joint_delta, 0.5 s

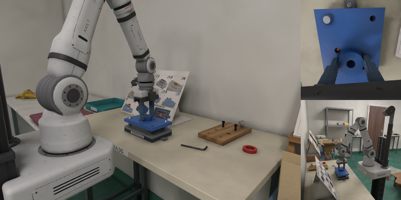R joints -4 18 132 -1 29 -85, 435 21 83, 0 -1 -100, 100 -2 0, 48. Torso joints 522. Camera -190 -587 344, 71 67 -21, 68 -73 -2

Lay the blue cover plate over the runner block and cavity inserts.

R498513503499484503488
